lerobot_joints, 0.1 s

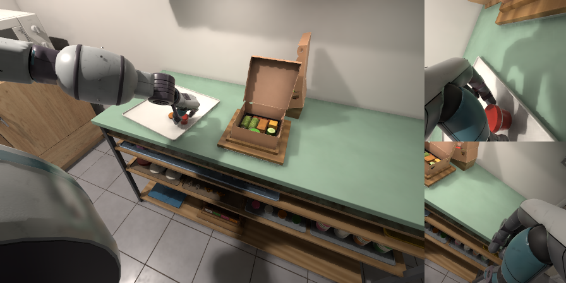R joints 149 81 -97 141 -96 70 -138, 522 -250 292, 1 0 -100, 93 38 1, 22, tips 21 36 153, 30 80 154, 6 79 154. L joints 32 96 -24 116 37 -47 41, 617 617 31, 2 43 -90, -100 6 0, 34, tips 21 -21 153, 22 -95 155, 9 -54 93. Torso joints 365. Base. Head 44 44. Camera 216 57 538, 52 50 -69, 69 -72 0
{"right_j1.pos": 149.1, "right_j2.pos": 81.1, "right_j3.pos": -96.7, "right_j4.pos": 141.4, "right_j5.pos": -95.9, "right_j6.pos": 70.3, "right_j7.pos": -138.2, "right_grip.pos": 19, "right_thumb_x.pos": 21.3, "right_thumb_y.pos": 36.4, "right_thumb_z.pos": 153.0, "right_index_x.pos": 30.2, "right_index_y.pos": 79.5, "right_index_z.pos": 154.4, "right_middle_x.pos": 6.3, "right_middle_y.pos": 78.8, "right_middle_z.pos": 154.3, "left_j1.pos": 32.4, "left_j2.pos": 95.7, "left_j3.pos": -23.8, "left_j4.pos": 115.6, "left_j5.pos": 37.0, "left_j6.pos": -47.0, "left_j7.pos": 41.3, "left_grip.pos": 28, "left_thumb_x.pos": 21.1, "left_thumb_y.pos": -20.6, "left_thumb_z.pos": 152.9, "left_index_x.pos": 21.8, "left_index_y.pos": -95.2, "left_index_z.pos": 154.6, "left_middle_x.pos": 9.0, "left_middle_y.pos": -54.3, "left_middle_z.pos": 92.7, "t1.pos": 364.5, "forward.pos": 0.0, "left.pos": 0.0, "turn_left.pos": 0.0, "pan.pos": 43.9, "tilt.pos": 43.9}

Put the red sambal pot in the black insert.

{"right_j1.pos": 149.0, "right_j2.pos": 81.1, "right_j3.pos": -96.7, "right_j4.pos": 141.4, "right_j5.pos": -95.9, "right_j6.pos": 70.3, "right_j7.pos": -138.2, "right_grip.pos": 19, "right_thumb_x.pos": 21.4, "right_thumb_y.pos": 36.5, "right_thumb_z.pos": 153.0, "right_index_x.pos": 30.1, "right_index_y.pos": 79.6, "right_index_z.pos": 154.3, "right_middle_x.pos": 6.3, "right_middle_y.pos": 78.9, "right_middle_z.pos": 154.2, "left_j1.pos": 32.4, "left_j2.pos": 95.6, "left_j3.pos": -23.8, "left_j4.pos": 115.6, "left_j5.pos": 36.9, "left_j6.pos": -47.0, "left_j7.pos": 41.3, "left_grip.pos": 27, "left_thumb_x.pos": 21.2, "left_thumb_y.pos": -22.6, "left_thumb_z.pos": 152.9, "left_index_x.pos": 21.8, "left_index_y.pos": -94.2, "left_index_z.pos": 154.6, "left_middle_x.pos": 9.0, "left_middle_y.pos": -54.3, "left_middle_z.pos": 92.8, "t1.pos": 364.5, "forward.pos": 0.0, "left.pos": -0.1, "turn_left.pos": 0.0, "pan.pos": 43.9, "tilt.pos": 43.9}
